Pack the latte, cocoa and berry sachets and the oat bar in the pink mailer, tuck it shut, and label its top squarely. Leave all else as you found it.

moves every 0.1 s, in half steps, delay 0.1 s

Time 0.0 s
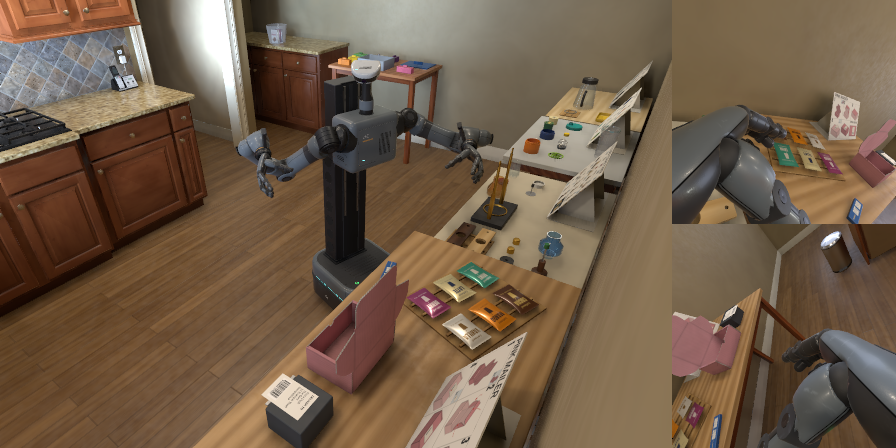C533 R442688614581533452442537428096t517487622i529606624m506607625r482607621e433727716 L614686626432542440436505576096t517513622i529394624m506393625r482393621e646709752

hold
R500498500 L500498500
R500490500e500492500 L500490500e500492500
R500482500e500482500 L500482500e500482500
R500472500e502472502 L500472500e500472500
R500466500e502464502 L500466500e500464502
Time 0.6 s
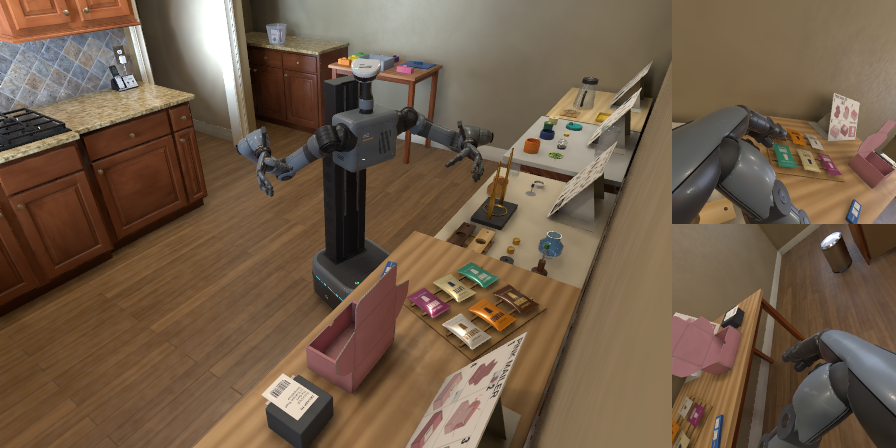C533 R442686614581533452442537428096t517487622i529606624m506607625r482607621e433725716 L614684626432542440436505576096t517513622i529394624m506393625r482393621e646708751

R500458500e500458500 L500458500e500458500
R500450500e496454499 L500452502e502454500
R500446500e493452497 L500446500e502452498
R500450502e496454499 L500448500e502454498
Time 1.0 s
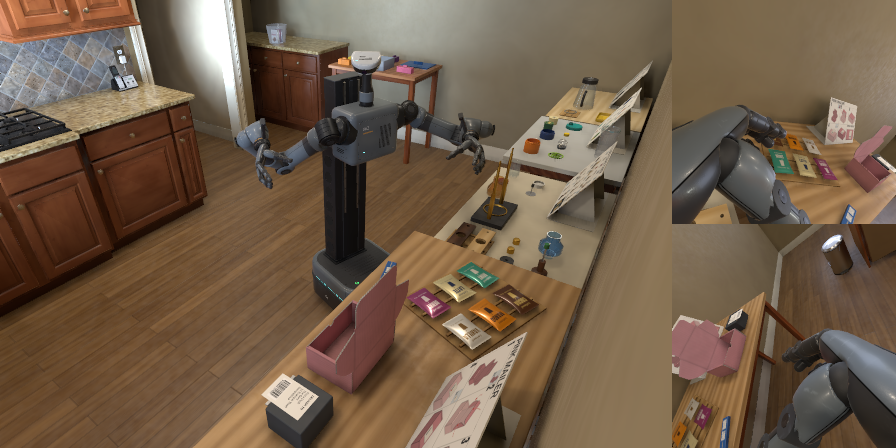C533 R442677614581533452442537428096t517487622i529606624m506607625r482607621e432716716 L614675626432542440436505576096t517513622i529394624m506393625r482393621e646699751

R500456502e498458500 L500454500e500458498
R500460500e502460500 L500460500e500460500
R500462500e502460500 L500462500e500460502
R500458500e500458500 L500458500e500458500
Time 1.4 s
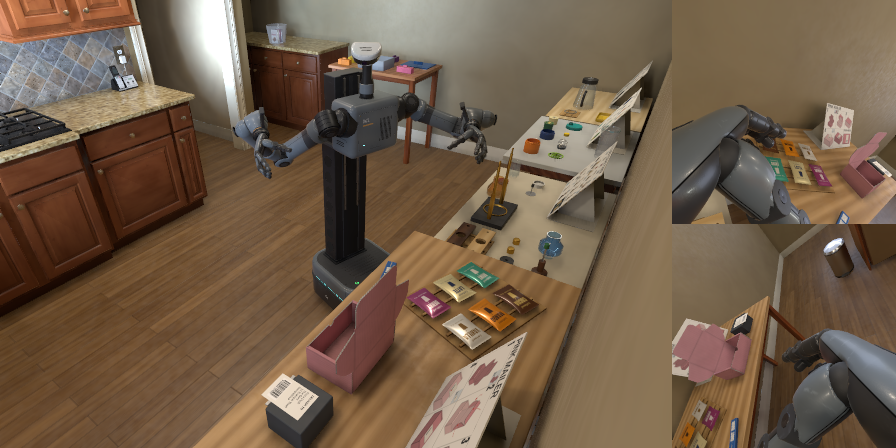C533 R442667614581533452442537428096t517487622i529606624m506607625r482607621e432707716 L614665626432542440436505576096t517513622i529394624m506393625r482393621e646689751

R500460500e500460500 L500460500e500460500
R500460500e500460500 L500460500e500460500
R500462500e502462502 L500462500e500460502
R500458500e500458500 L500458500e500458500
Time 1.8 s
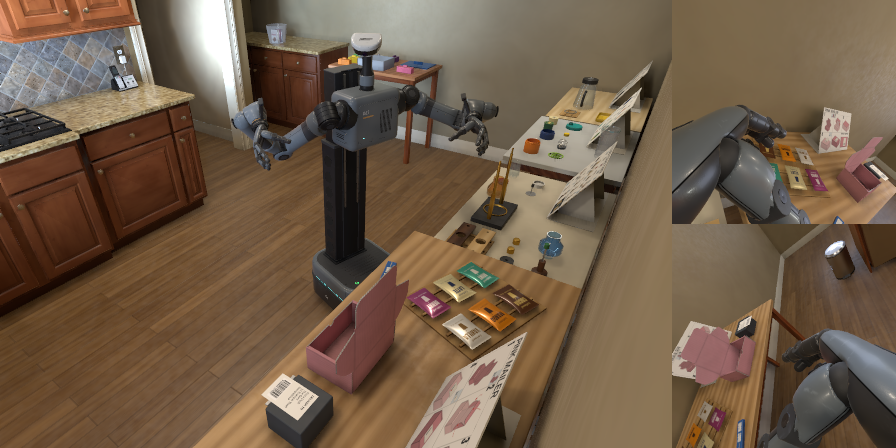C533 R442658614581533452442537428096t517487622i529606624m506607625r482607621e432698716 L614656626432542440436505576096t517513622i529394624m506393625r482393621e646681751

R500458500e500458500 L500458502e500460500
R500460500e500460500 L500460502e500460500
R500458500e500460500 L500458500e500460500
R500460500e502460500 L500460500e500460500
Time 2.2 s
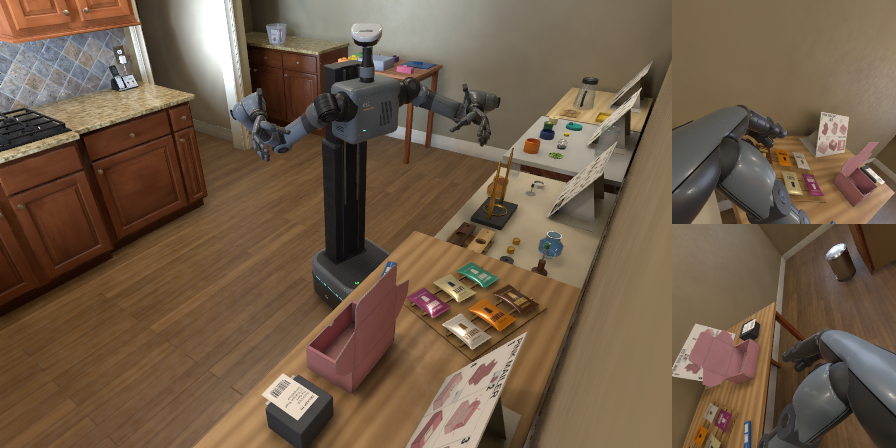C533 R442649614581533452442537428096t517487622i529606624m506607625r482607621e432689716 L615647626432542440436505576096t517513622i529394624m506393625r482393621e646672751

R500458500e502458500 L500458500e500458500
R500458500e500458502 L500458500e500456500
R500458502e500458500 L500458500e500458500
R500460502e500460500 L500460500e500460500
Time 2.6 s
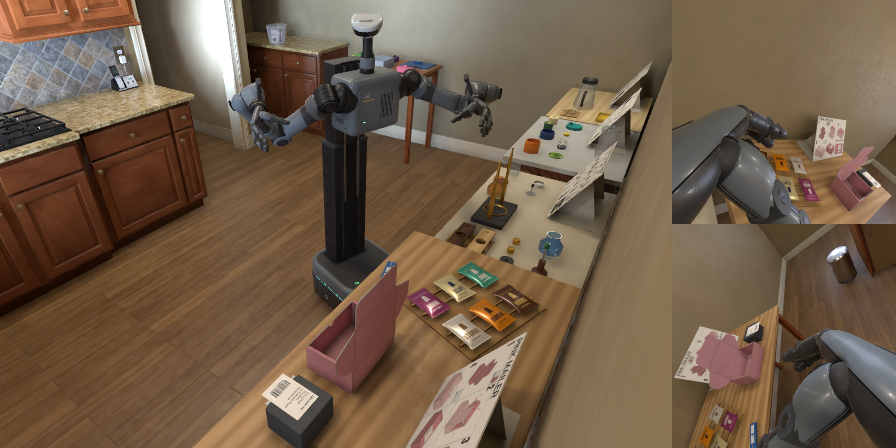C533 R442640614581533452442537428096t517487622i529606624m506607625r482607621e432680716 L614638626432542440436505576096t517513622i529394624m506393625r482393621e646663751

R500460500e500460500 L500460500e500460500
R500458500e500460500 L500458500e500460500
R500458500e500458500 L500458500e500458500
R500460500e500460500 L500460500e500458500
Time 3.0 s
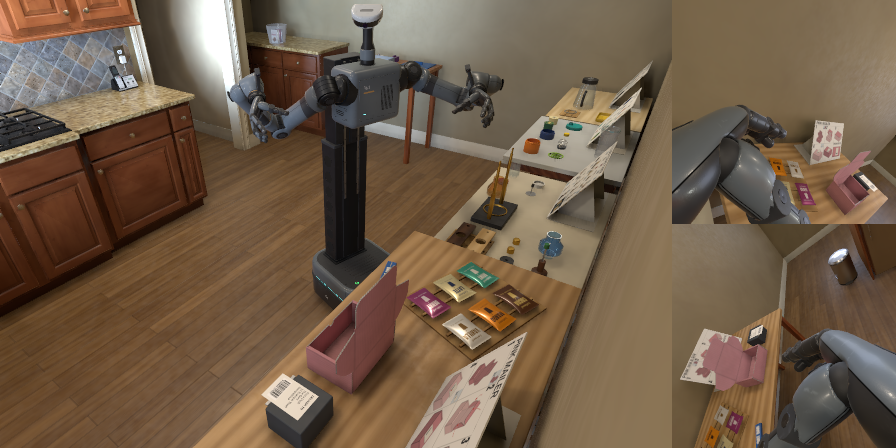C533 R442632614581533452442537428096t517487622i529606624m506607625r482607621e432671716 L615630626432542440436505576096t517513622i529394624m506393625r482393621e646654751

R500460500e500460500 L500460500e500460500
R500460500e502460500 L500460500e500460500
R500466500e505462503 L500466500e498462502
R500474500e509470504 L500474500e497468505
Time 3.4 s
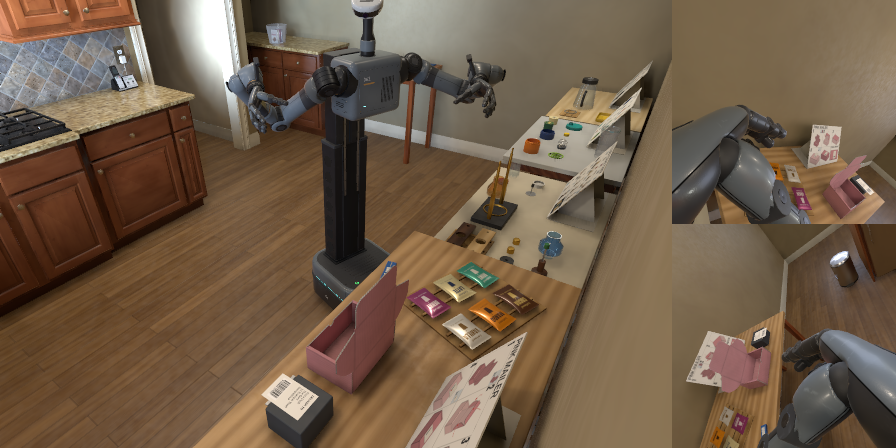C533 R442623614581533452442537428096t517487622i529606624m506607625r482607621e432663716 L615621626432542440436505576096t517513622i529394624m506393625r482393621e646645751

R500482500e505480503 L500482500e498480502
hold
R500498500
L500498500
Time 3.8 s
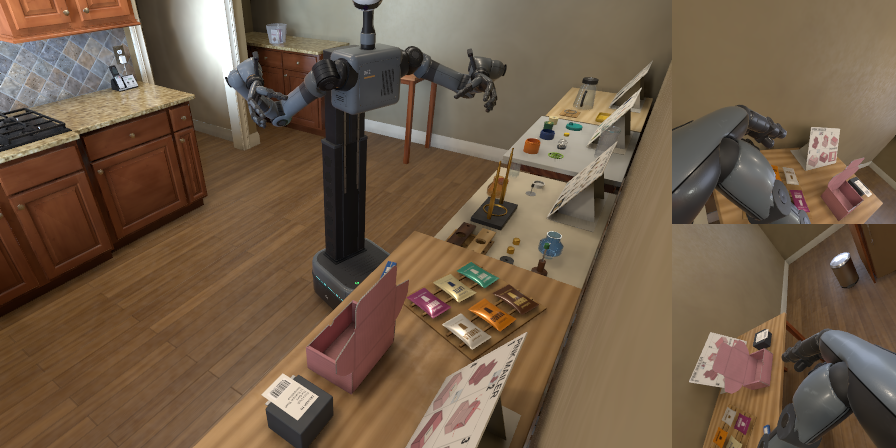C533 R442619614581533452442537428096t517487622i529606624m506607625r482607621e433658717 L614617626432542440436505576096t517513622i529394624m506393625r482393621e646641751

hold
hold
hold
Lm500513500r500505501
Lm500539491r502527499
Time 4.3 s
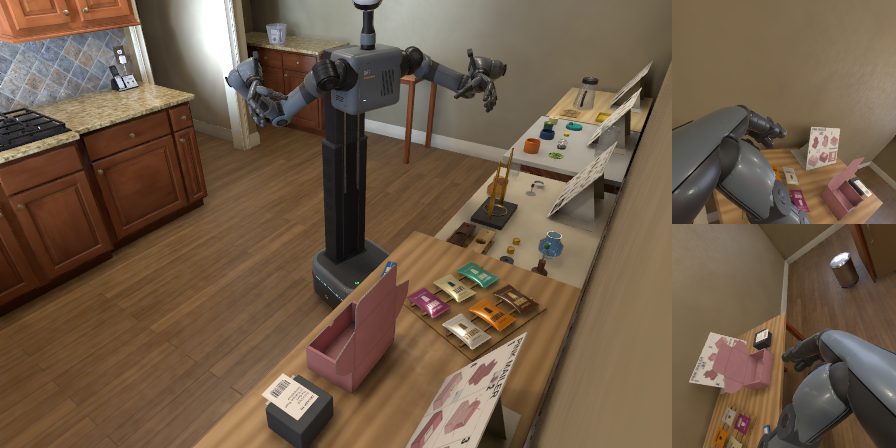C533 R442619614581533452442537428096t517487622i529606624m506607625r482607621e433658716 L614617626432542440436505576096t517513622i529394624m506393625r482393621e646641751

Li500501500m500557469r505559479
Lm500548455r504560453
Lm500525460r502538449
hold
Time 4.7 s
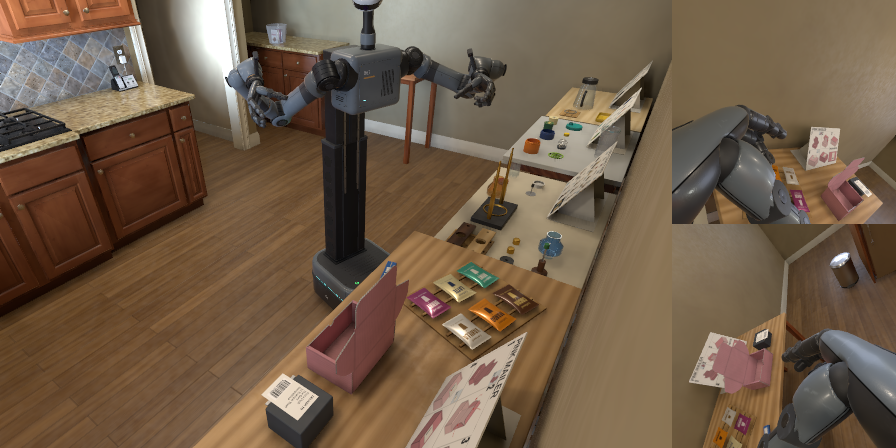C533 R442619614581533452442537428096t517487622i529606624m506607625r482607621e433658716 L614617626432542440436505576072t517513622i529395624m506453589r487457590e646641751

Lm500501492r500501487
Lr500500496
hold
Rr500495501
Rr502473499
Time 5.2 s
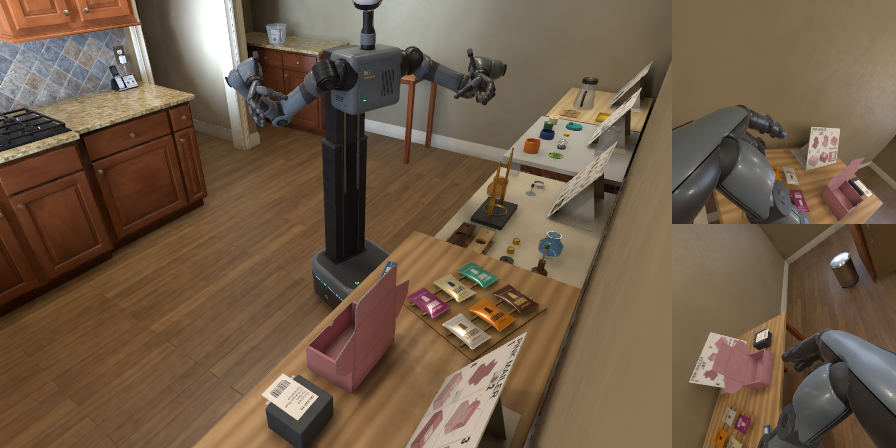C533 R442619614581533452442537428096t517487622i529606624m506607625r482607621e433658716 L614617626432542440436505576071t517513622i529395624m506456575r487460567e646641751

Rr505441478
Rr504440453
Rr502463448
hold
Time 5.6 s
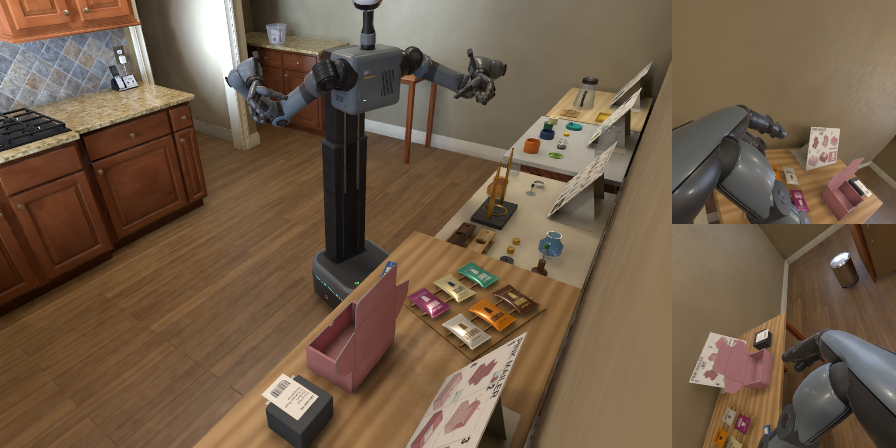C533 R442619614581533452442537428096t517487622i529606624m506607625r487550602e433658716 L614617626432542440436505576071t517513622i529395624m506456575r487460567e646641751

Rr500499490
Rr500500496
Rr500500498
L490496500501502504500
L473490497501504514500e502492491
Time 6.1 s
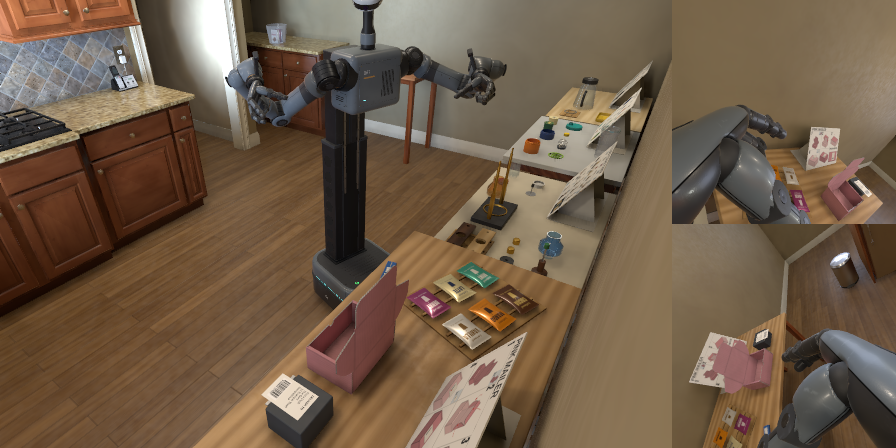C533 R442619614581533452442537428096t517487622i529606624m506607625r487540567e433658716 L614617626432542440436505576071t517513622i529395624m506456575r487460567e646641751

L450484493503508524500e503486485
L429478493507514533500e506478478
L411472495511516545500e504478471
L398468498519518553500e505470464
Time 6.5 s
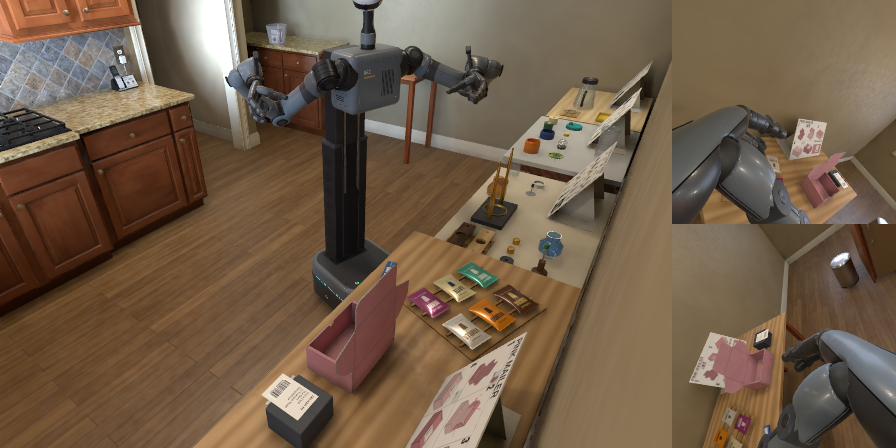C533 R442619614581533452442537428096t517487622i529606624m506607625r487540567e433658717 L604614625422531445441493580071t517513622i529395624m506456575r487460567e646638748

L386466500526520560500e506460460
L381466505533520567500e503456455
L378470510545518573500e501452453
L382478511557516574500e499444451
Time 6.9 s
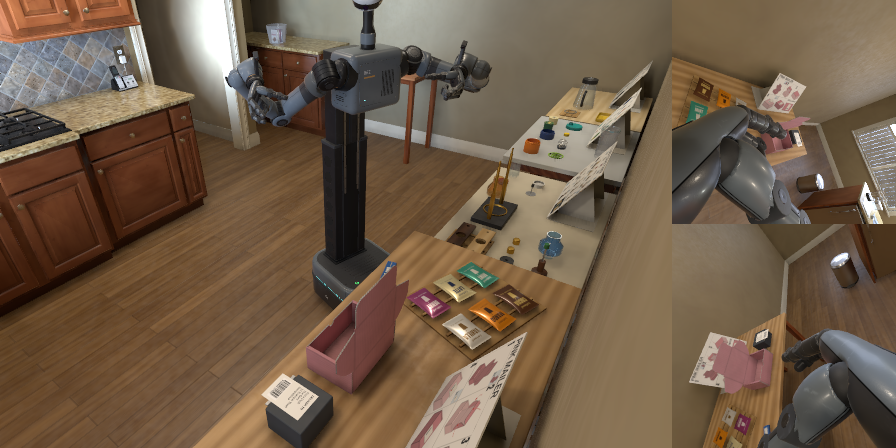C533 R442619614581533452442537428096t517487622i529606624m506607625r487540567e433658717 L580606626408502460463456582071t517513622i529395624m506456575r487460567e648630740

L390488509569512574500e497438454
L400500507581506572500e493430453
L413514503591500568500e492424461
L427528500600490564500e489420463
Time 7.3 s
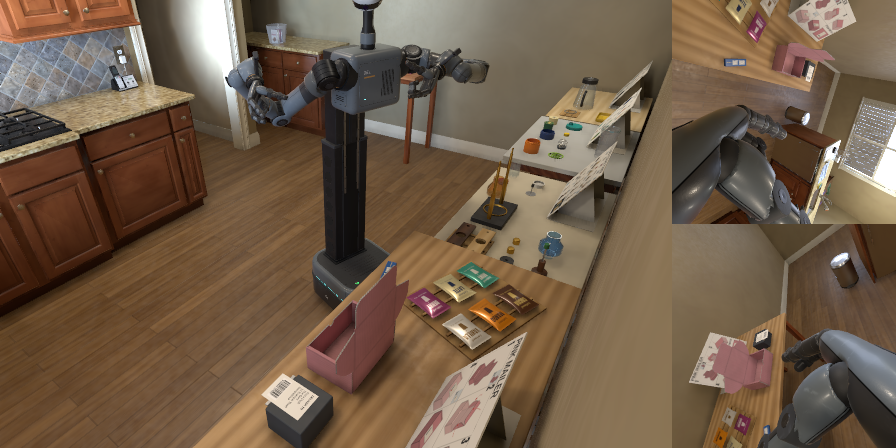C533 R442619614581533452442537428096t517487622i529606624m506607625r487540567e433658717 L557602628413472460506413549071t517513622i529395624m506456575r487460567e647617730

L446542494603480557500e484420469
L462554491606472553500e481418473
L481564487605462549500e478418480
L501566485604454543500e475418485
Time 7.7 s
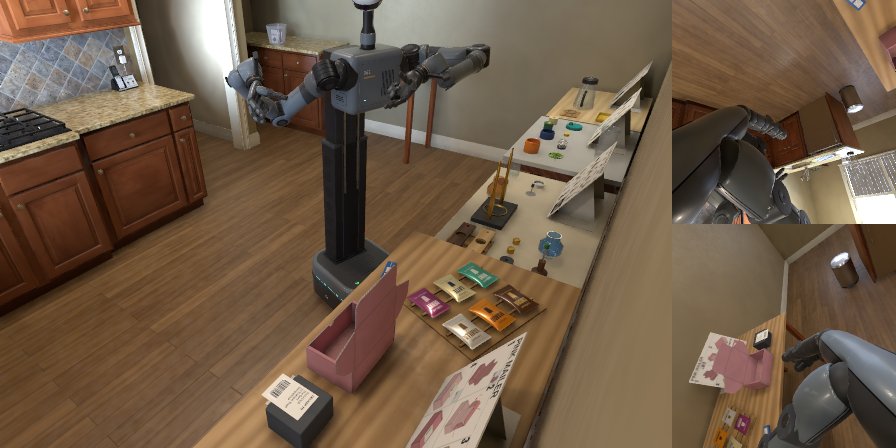C533 R442619614581533452442537428096t517487622i529606624m506607625r487540567e433658716 L545611626433479429546413482071t517513622i529395624m506456575r487460567e644600723

L520568486599448538500e474422491
L534564487590442535500e471424496
L545558489579438531500e472430501
L553550492571436529500e473436505
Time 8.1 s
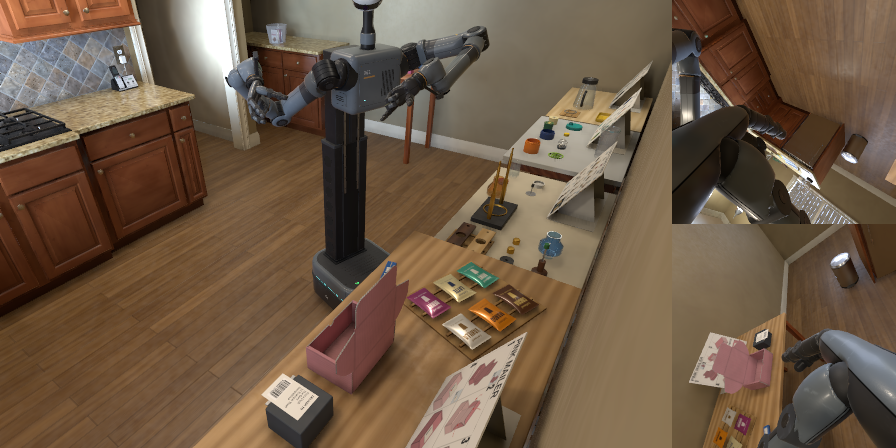C533 R442619614581533452442537428096t517487622i529606624m506607625r487540567e433658716 L549627622466525410580457458071t517513622i529395624m506456575r487460567e638584721

L558542493562438527500e473442507
L558532495551442523500
L554522496540448519500
L548516497532454516500
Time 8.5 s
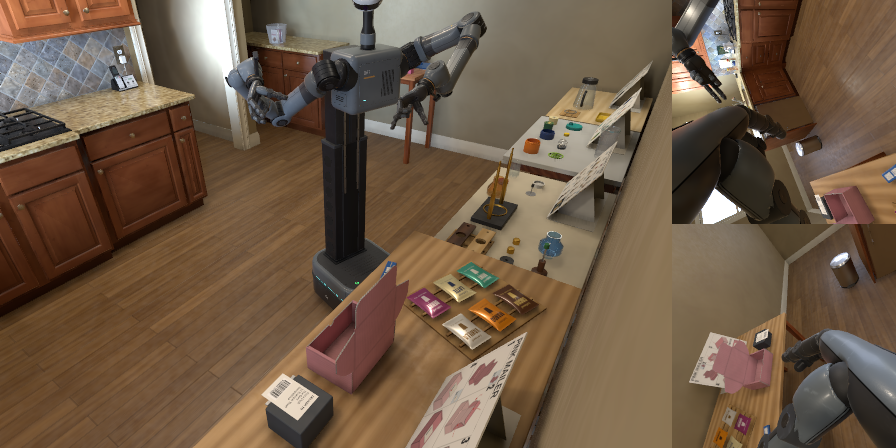C533 R442619614581533452442537428096t517487622i529606624m506607625r487540567e433658716 L562638620496562422599490487071t517513622i529395624m506456575r487460567e633572722

L538512499523464514500
L526506499514476509500
L515502501507488503500
L504500501502496500500
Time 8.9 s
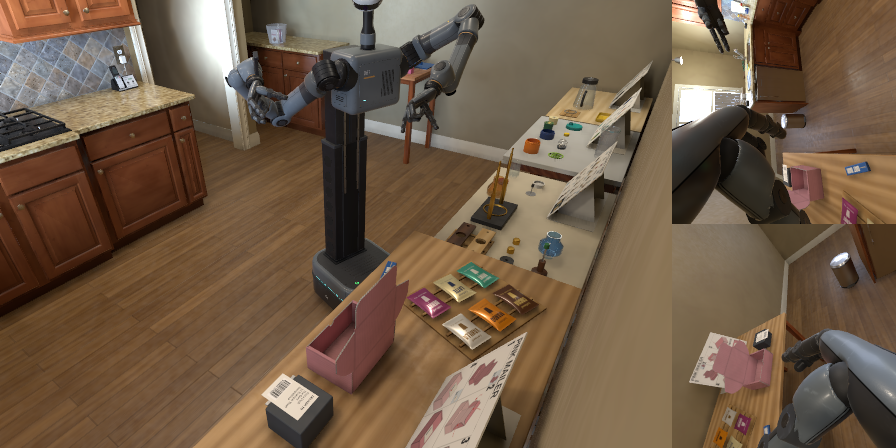C533 R442619614581533452442537428096t517487622i529606624m506607625r487540567e433658716 L571641620508576435599500513071t517513622i529395624m506456575r487460567e630567723

L500500500
hold
hold
B500500499
B500500494
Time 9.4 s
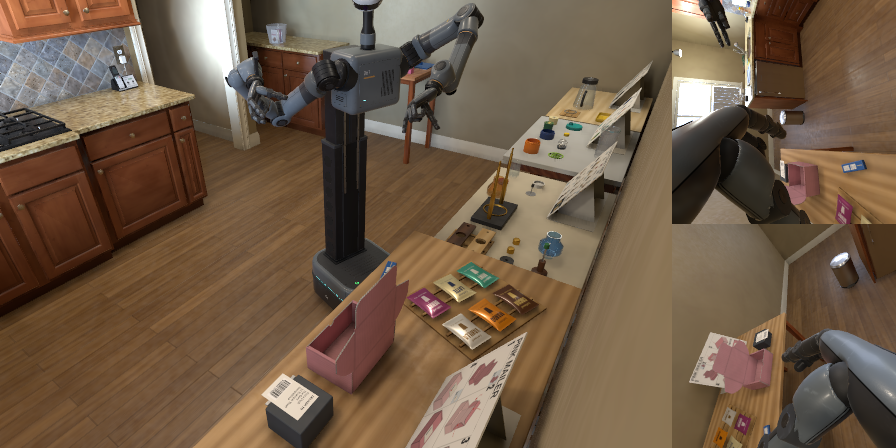C533 R442619614581533452442537428096t517487622i529606624m506607625r487540567e433658716 L572641620510576436599500515071t517513622i529395624m506456575r487460567e630566724

B500500484
B500500472
R496500501 B500500462
L496500499 B500500454
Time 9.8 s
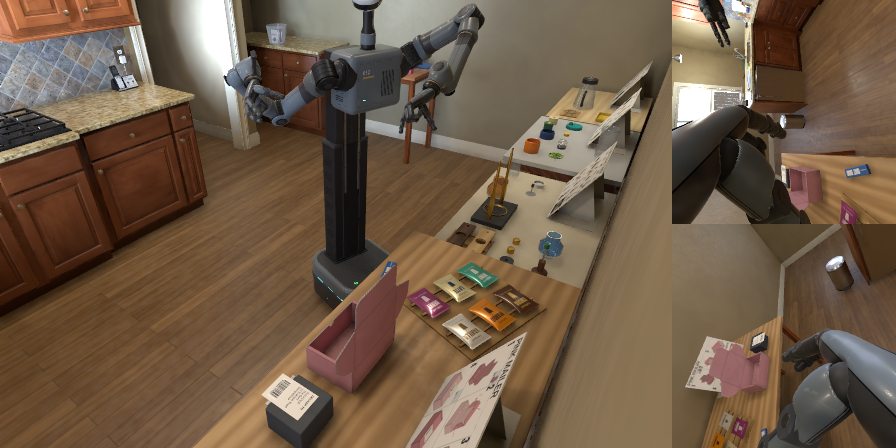C533 R438619618579533448439537430096t517487622i529606624m506607625r487540567e432658720 L567641619507576436599500511071t517513622i529395624m506456575r487460567e629566719

B500500446
R499500502 B500500438
B500500432
B500500427
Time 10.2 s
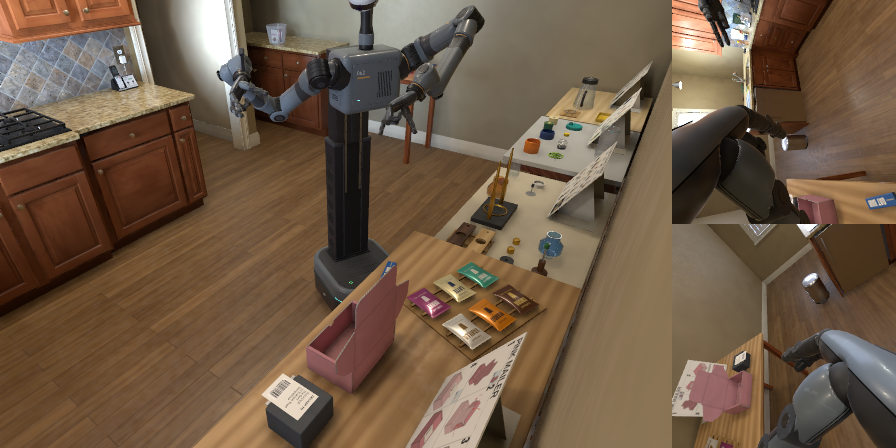C533 R419619632570533437429537440096t517487622i529606624m506607625r487540567e430658734 L547641613497576436600500495071t517513622i529395624m506456575r487460567e624566703

L498500501 B500500422
R498500501 B500500420
B500500418
B500500417
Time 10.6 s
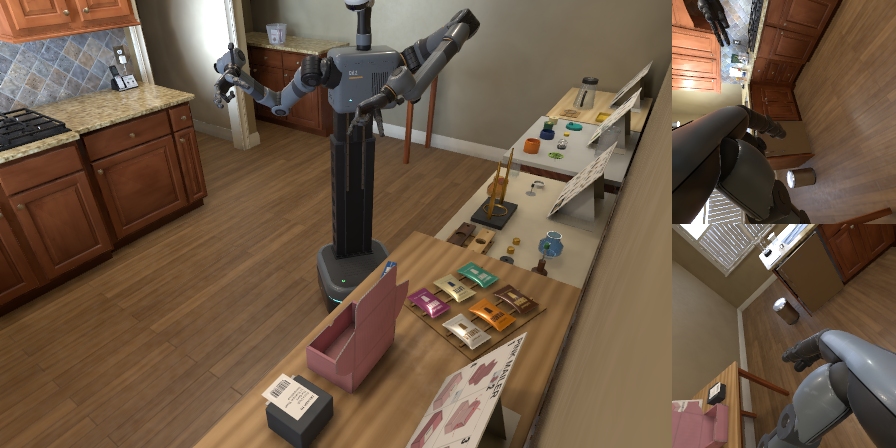C533 R397619658554533423417537458096t517487622i529606624m506607625r487540567e431658755 L518641610483576438596500473071t517513622i529395624m506456575r487460567e613566681

B500500417
B500500420
B500500423
B500500428
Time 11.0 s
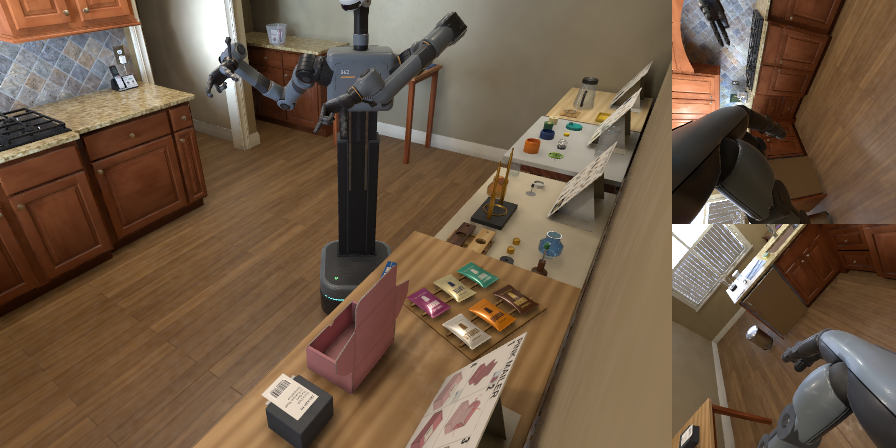C533 R381619691534533412410537479096t517487622i529606624m506607625r487540567e437658777 L487641615468576444587500451071t517513622i529395624m506456575r487460567e596566661

B500500434
B500500441
B500500449
L503498499 B500500459
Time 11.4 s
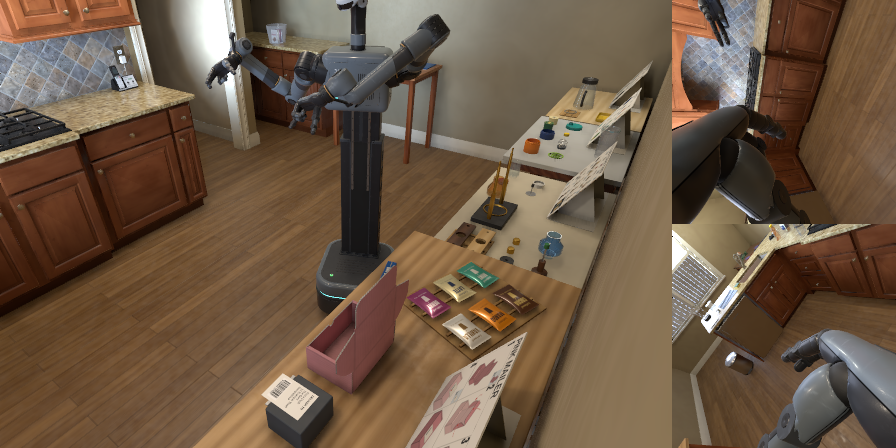C533 R374619720516533407407537497096t517487622i529606624m506607625r487540567e446658793 L462641625458576451575500434071t517513622i529395624m506456575r487460567e578566648

R502500496 B500500468
B500500478
B500500488
R502498496 L503500497 B501500496
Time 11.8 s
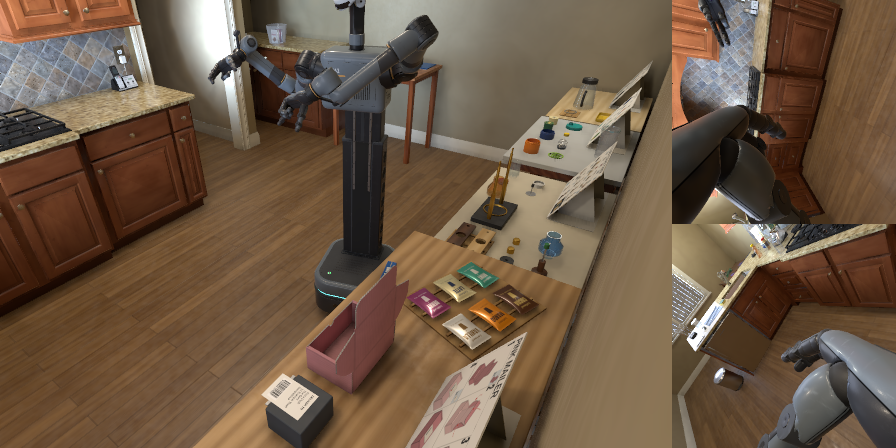C533 R372619735506533406407537506096t517487622i529606623m506607625r487540567e451658800 L451641632453576456568500427071t517513622i529395624m506456575r487460567e569566643

B505500500
B511500501
B518500501
B524500500
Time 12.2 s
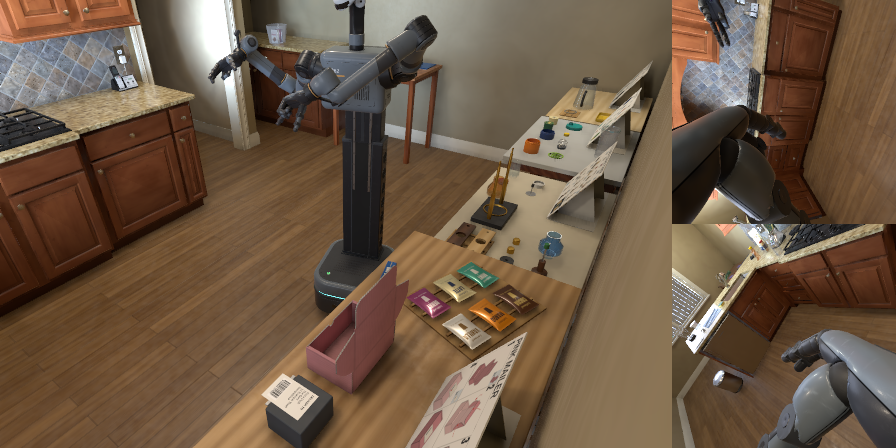C533 R372619734506532406407537507096t517487622i529606624m506607625r487540567e451658799 L450640631453576456568500427071t517513622i529395624m506456575r487460567e568566640

B530500500
B536500500
B542500500
B546500500
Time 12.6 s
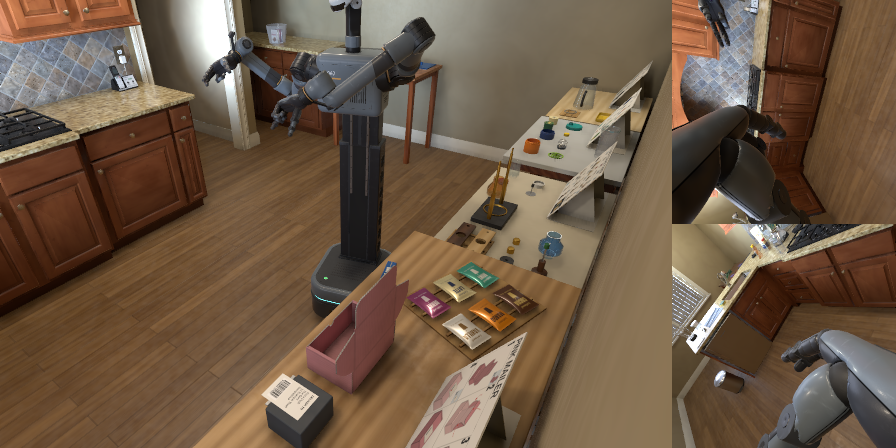C533 R368619722506533406407537507096t517487622i529606624m506607625r487540567e447658787 L446641618453576456568500427071t517513622i529395624m506456575r487460567e564566628

B551500500
B556500500
B561500500
B564500500
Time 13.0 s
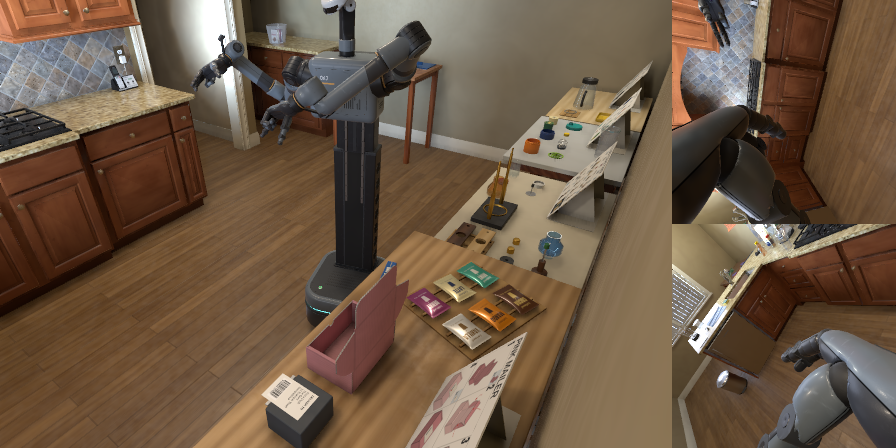C533 R361619702506533406407537507096t517487622i529606624m506607625r487540567e440658767 L439641598453576456568500427071t517513622i529395624m506456575r487460567e557566608

B567500500
B569500500
B571500500
B573500500
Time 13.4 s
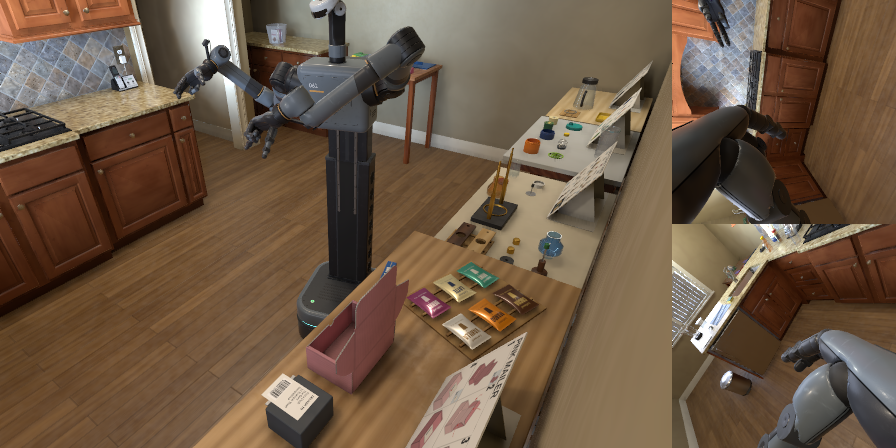C533 R351619675506533406407537507096t517487622i529606624m506607625r487540567e430658740 L429641571453576456568500427071t517513622i529395624m506456575r487460567e547566581

B574500500
B575500500
R500500500 B575500500
B574500500
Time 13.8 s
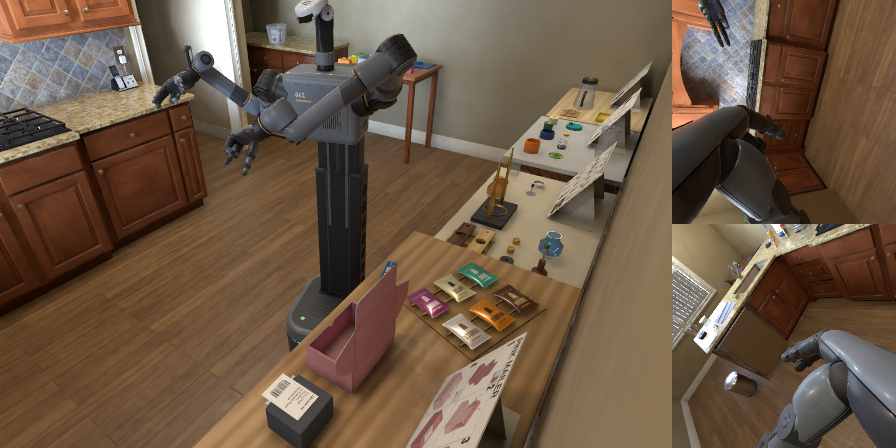C533 R341619645506533406407537507096t517487622i529606624m506607625r487540567e420658710 L419641541453576456568500427071t517513622i529395624m506456575r487460567e537566551

B572500500
B571500500
B569500499
B567500499
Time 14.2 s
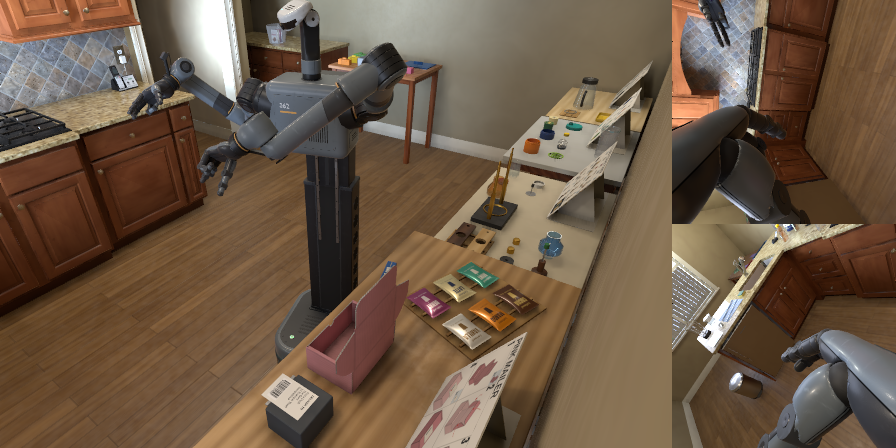C533 R331619615506533406407537507096t517487622i529606623m506607625r487540567e410658681 L409641511453576456568500427071t517513622i529395624m506456575r487460567e526566522

B563500500
B559500500
B555500500
B550500500
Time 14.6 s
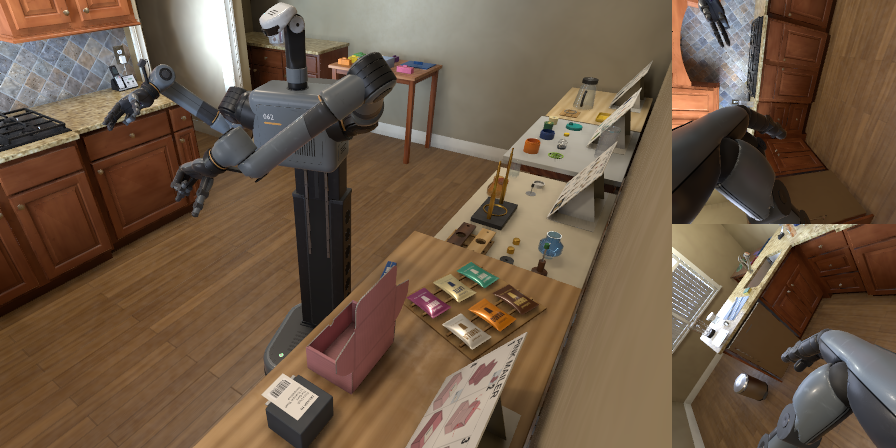C533 R321619589506533406407537507096t517487622i529606623m506607625r487540567e401658655 L399641485453577456568500427071t517513622i529395624m506456575r487460567e517566496

B546500500
B541500500
B535500500
B528500500
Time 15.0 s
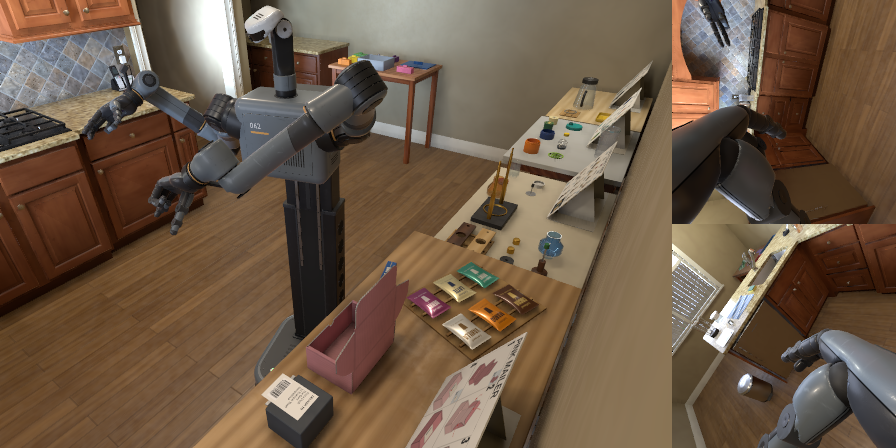C533 R315619570506533406407537507096t517487622i529606624m506607625r487540567e394658636 L393641467453576456568500426071t517513622i529395624m506456575r487460567e511566477

B523500500
B517500500
B510500500
B504500501
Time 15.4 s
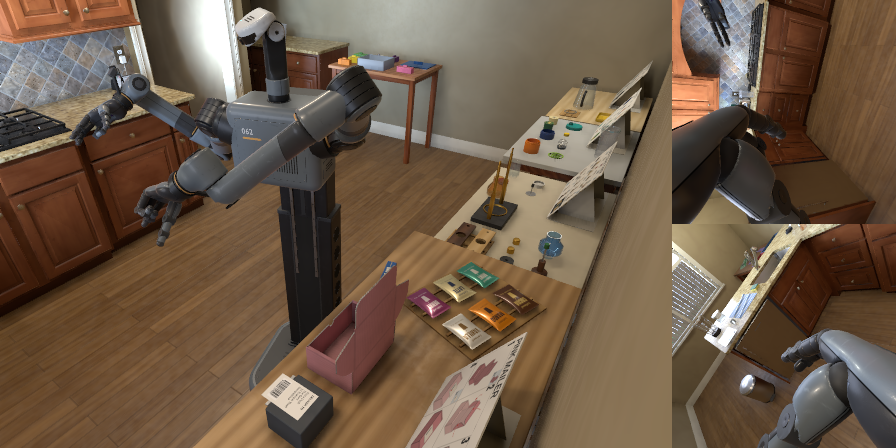C533 R311619560506533406407537507096t517487622i529606623m506607625r487540567e391658626 L389641457453577456568500426071t517513622i529395624m506456575r487460567e507566467

B501500505
B500500514
B500500525
R502500496 B500500536
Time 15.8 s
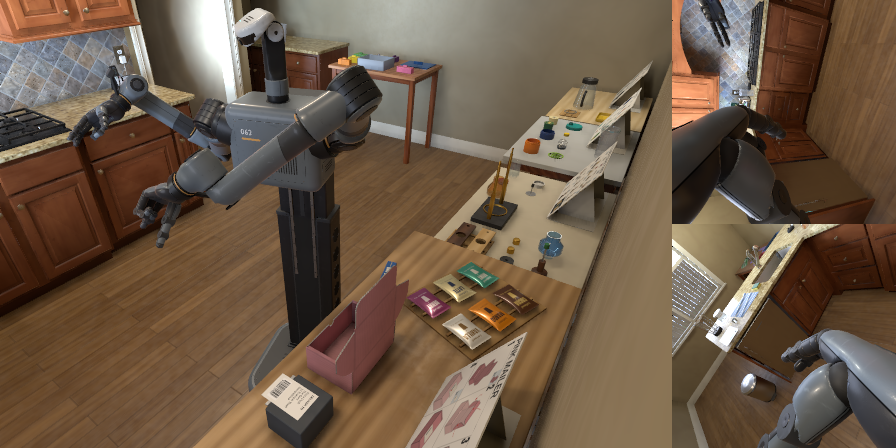C533 R311619558507533406407537506096t517487622i529606623m506607625r487540567e389658624 L391641455453576456569500427071t517513622i529395624m506456575r487460567e508566467

L503502495 B500500545
R503500495 B500500554
B500500561
B499500566
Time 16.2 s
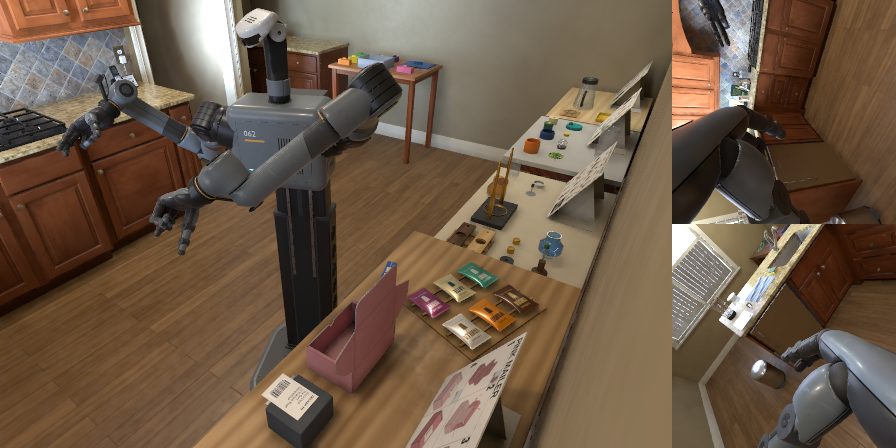C533 R313619538519533407407537494096t517487622i529606623m506607625r487540567e383658614 L405641447459576450578500437071t517513622i529395624m506456575r487460567e520566474

R500498500 L502498501 B499500572
B500500577
L503500500 B500500580
B500500582
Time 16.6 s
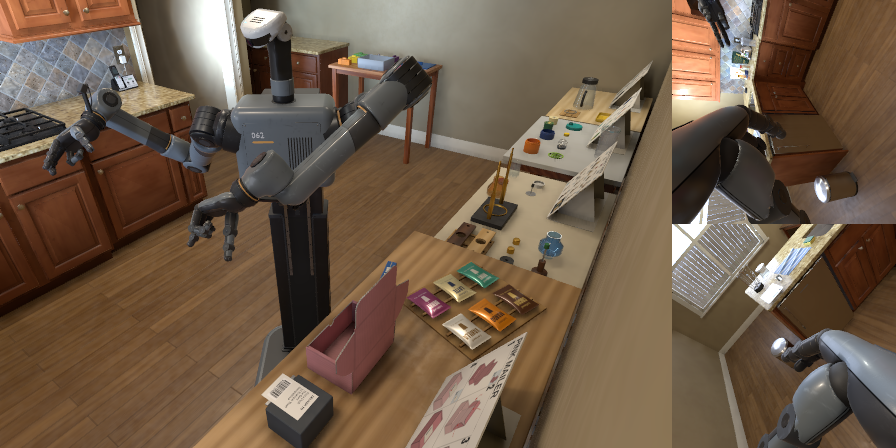C533 R322619509538533413411537475096t517487622i529606623m506607625r487540567e374658597 L431641438471576443589500454071t517513622i529395624m506456575r487460567e538566488

R501500499 B500500583
B500500582
B500500580
B500500576
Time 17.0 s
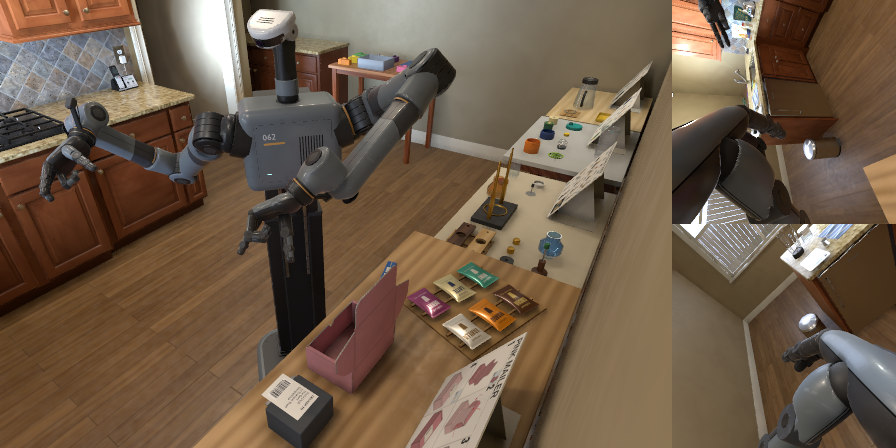C533 R340619476558533425419537454096t517487622i529606623m506607625r487540567e368658575 L463641435485576437597500477071t517513622i529395624m506456575r487460567e555566509

B500500571
B500500565
B500500558
R499500503 L498500501 B500500550
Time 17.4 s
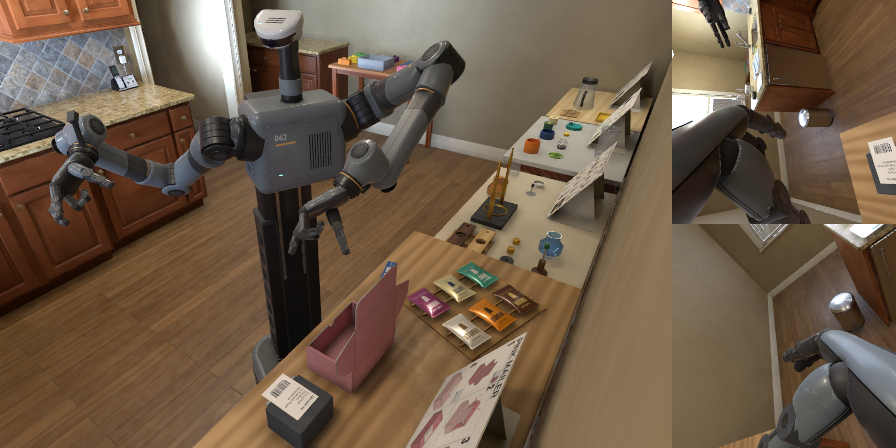C533 R362619453572533439431537438096t517487622i529606623m506607625r487540567e368658556 L491641438499576436600500498071t517513622i529395624m506456575r487460567e564566531

B500500540
B500500531
R496500501 L498500499 B500500522
B500500512
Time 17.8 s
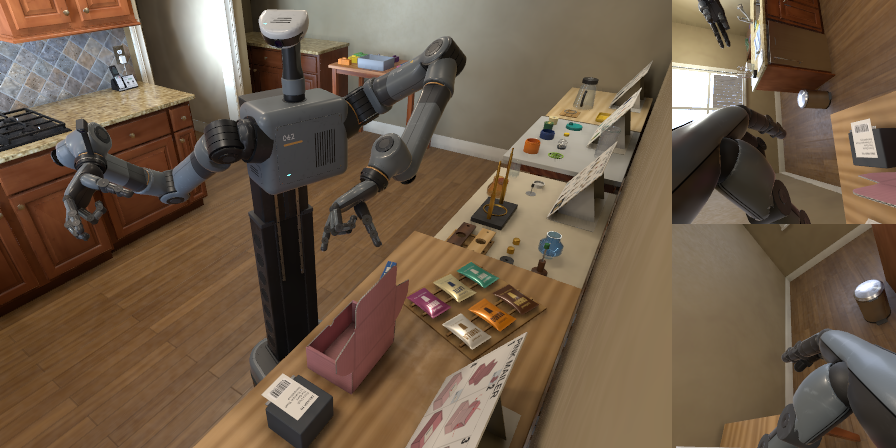C533 R377619441579533449439537430096t517487622i529606623m506607625r487540567e370658544 L506641443507576436599500511071t517513622i529395624m506456575r487460567e568566544

R496500501 L498500498
hold
L498498500
hold
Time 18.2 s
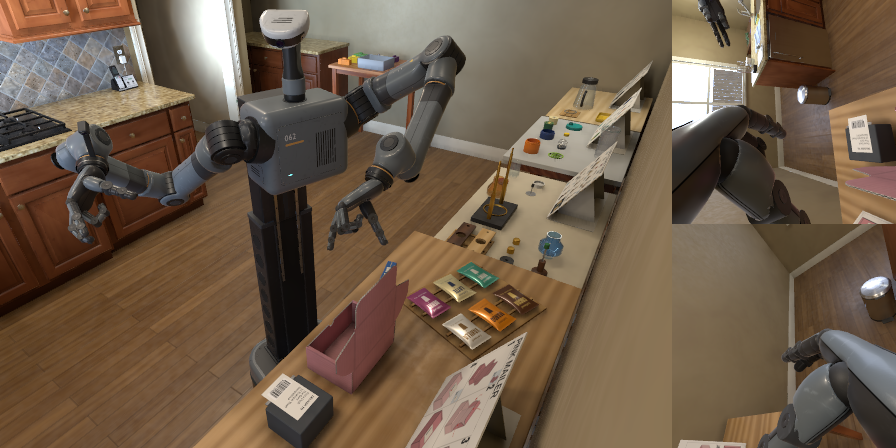C533 R379619440580533450441537428096t517487622i529606623m506607625r487540567e371658542 L509641444508576436599500513071t517513622i529395624m506456575r487460567e568566546

hold
hold
R502500500
R507498494499498496500
R516492488496496493500e496500493
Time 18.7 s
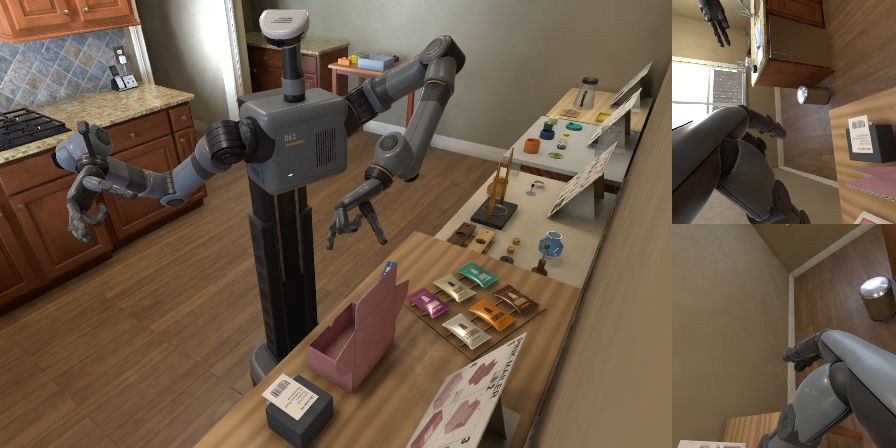C533 R379619440580533450441537429096t517487622i529606623m506607625r487540567e371658542 L508641444508576436599500513071t517513622i529395624m506456575r487460567e568566546

R528488480493492487500e496498489
R543484470492490481500e494500481
R554478464493488475500e492502473
R563474460491484469500e491500469
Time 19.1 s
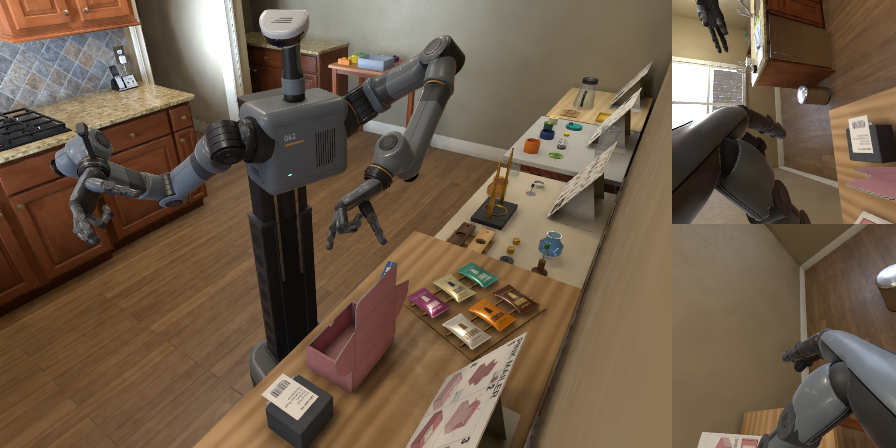C533 R385616436585523453448539424096t517487622i529606623m506607625r487540567e370658539 L508641444508576436599500513071t517513622i529395624m506456575r487460567e568566546

R572468456492482463500e491500465
R580466454495482456500e491500459
R586464453499480449500e493500457
R588462453502480444500e492498453
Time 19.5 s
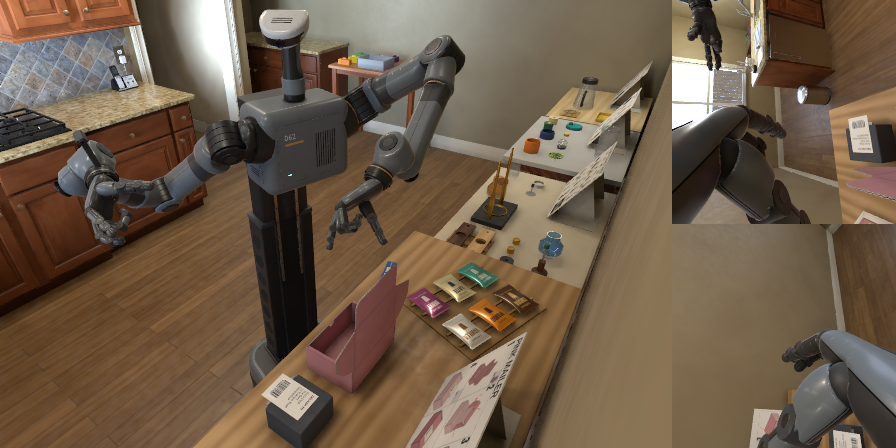C533 R401609427593497465470546417096t517487622i529606623m506607625r487540567e368658532 L508641444509576436599500513071t517513622i529395624m506456575r487460567e568566546

R588466453510480441500e492496451
R590472450517480435500e493494446
R588480444525482433500e495492446
R583494439535486435500e496488444
